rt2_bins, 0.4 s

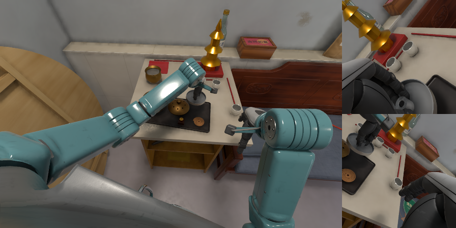R 397 -102 191, 0 0 -100, 100 0 0, 96, tips 15 -12 123, 21 106 124, 4 106 125. L 596 84 109, 0 0 -100, -100 0 0, 13, tips 16 -31 124, 24 -60 126, 6 -58 125. Base. Camera 105 26 588, 57 21 -79, 35 -94 0

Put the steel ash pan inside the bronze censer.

0 128 128 128 128 128 128 0 128 128 128 128 128 128 128 128 128 104 195 148 128 128 128 255 128 128 128 128 128 128 128 128 128 128 128 128
